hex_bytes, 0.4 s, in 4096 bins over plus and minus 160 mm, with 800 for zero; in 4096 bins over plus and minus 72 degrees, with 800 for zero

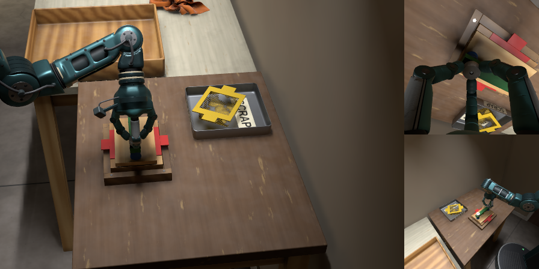R -143 942 1112, 0 100 0, -16 0 99, 27, tips 0 -22 152, 19 11 152, -18 10 151. Base. Camera 1061, 1 64 77, 100 -2 0

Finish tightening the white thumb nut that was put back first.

7FD8028087F0802432CC08007E08098208188087E081F809800800800
